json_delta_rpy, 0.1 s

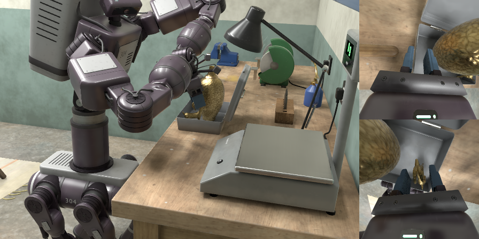R 533 -124 984, 32 16 -93, 42 -91 -1, 44. L 529 75 971, 78 -11 -62, 0 -99 17, 25. Camera 792 -1478 1416, -22 91 -34, 97 24 3

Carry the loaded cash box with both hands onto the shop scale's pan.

{"right": {"position": {"x": 2.8, "y": -2.1, "z": 16.0}, "rotation": {"roll": 1.1, "pitch": 0.2, "yaw": -1.5}, "grip": 0.27}}
